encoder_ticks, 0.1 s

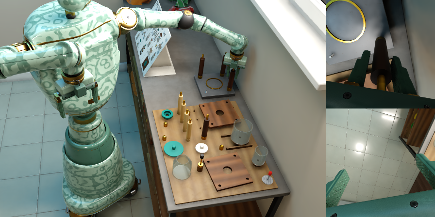R joints 132 37 -102 97 -101 122 -164, 430 -180 489, 1 0 -100, 0 100 0, 110. L joints 49 77 -61 46 119 -86 -66, 333 723 132, 0 1 -100, 83 55 0, 34. Torso joints 401. Base. Camera 1249 -489 1314, -55 45 -70, 61 79 3
3556,2472,889,3147,896,3436,186,110,2604,2929,1355,2569,3404,1071,1296,34,401,0,0,2048

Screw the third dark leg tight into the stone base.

3555,2472,889,3148,896,3435,186,110,2612,2926,1347,2566,3404,1068,1599,34,401,0,0,2048
